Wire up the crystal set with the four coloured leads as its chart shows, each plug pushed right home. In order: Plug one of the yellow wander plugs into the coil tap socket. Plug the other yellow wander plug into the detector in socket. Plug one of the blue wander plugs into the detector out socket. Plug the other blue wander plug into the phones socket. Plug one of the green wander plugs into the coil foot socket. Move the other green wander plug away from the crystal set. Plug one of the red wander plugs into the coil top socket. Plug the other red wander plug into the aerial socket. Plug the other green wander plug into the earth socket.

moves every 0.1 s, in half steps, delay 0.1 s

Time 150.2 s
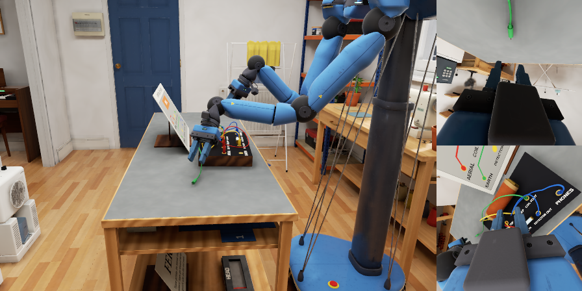C518 R509576617449586504564536568024e600575631 L479607517469569435591500458035e575559541

R492484581485516494500 L500524500
R494484567489514495500 L500510500
R495488546492510498500 L500504500500500500500
R498492529494506498500
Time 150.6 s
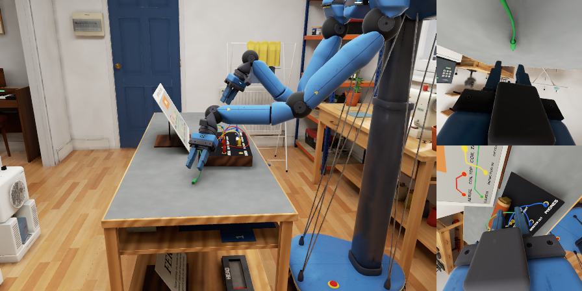C518 R508573634452588500573540555024e596573637 L479612517469568434591500458035e574558542

R499496512 L500500500
hold
hold
hold
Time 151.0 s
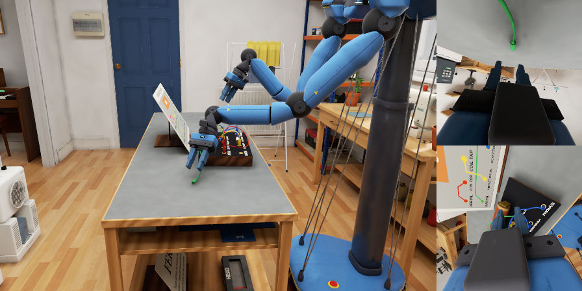C518 R507572637452588499574541553024e596573638 L479612518469568434591500458035e574558542

hold
L502514501498494499500
L502528501498490501500
L500538500498490501500
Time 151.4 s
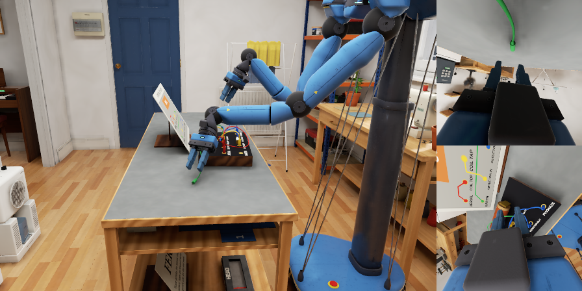C518 R507572637452588499574541553024e596573638 L479615517471568432592500461035e572556543

L500544500498492501500
L500534500
L502522501
R502498501 L502510501
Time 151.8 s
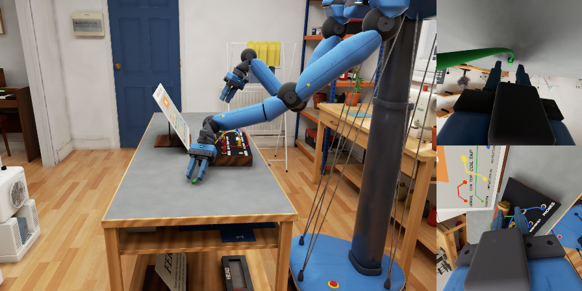C518 R507572637452588499574541553024e596573638 L479622517474566430594500465035e566550544

hold
hold
L500500500500500500466
L500500500
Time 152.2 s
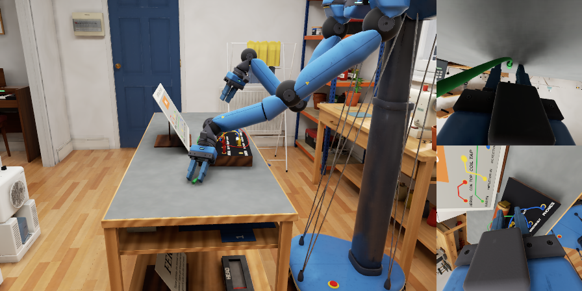C518 R507572637452588499574541553024e596573638 L479624517474566430594500465035e565548544

hold
hold
hold
hold
